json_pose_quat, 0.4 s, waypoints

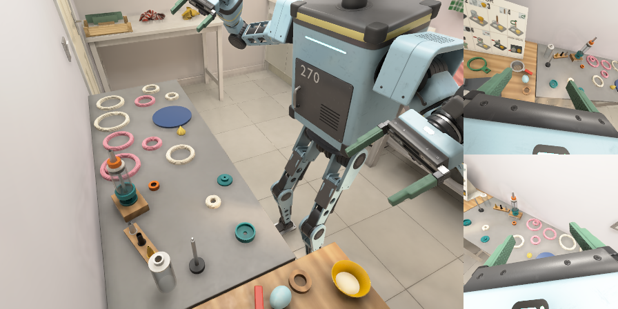R 395 -397 442, 86 26 -44, 44 -82 36, 110. L 384 417 360, 80 -22 -56, -22 -97 7, 110. Base. Camera 774 590 699, -38 -66 -65, -87 50 0
{"right": {"position": [0.395, -0.397, 0.442], "rotation": [0.032, 0.795, 0.296, 0.528], "gripper": 0.110}, "left": {"position": [0.384, 0.417, 0.360], "rotation": [0.080, 0.879, -0.081, 0.463], "gripper": 0.110}, "base": [0.000, 0.000, 0.000]}

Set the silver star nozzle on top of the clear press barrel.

{"right": {"position": [0.394, -0.397, 0.442]}, "left": {"position": [0.383, 0.417, 0.360]}, "base": [0.048, 0.065, 0.001]}
